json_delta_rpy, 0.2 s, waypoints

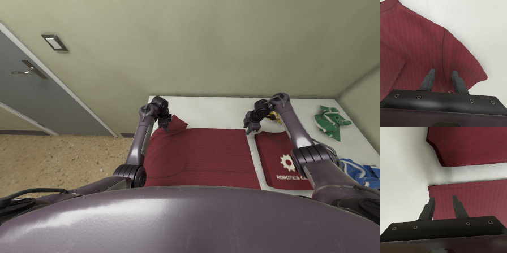R 538 -356 870, 0 0 -100, -100 1 0, 40. L 553 148 881, 0 0 -100, 100 -1 0, 39. Base. Head 0 57. Camera 126 -2 1557, 54 0 -84, 0 -100 0

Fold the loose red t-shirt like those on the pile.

{"right": {"position": {"x": -0.2, "y": 0.5, "z": -0.7}}, "left": {"position": {"x": 0.0, "y": 0.0, "z": -0.1}}, "base": {"forward": -0.1, "left": -0.1, "turn_left": 0.0}}
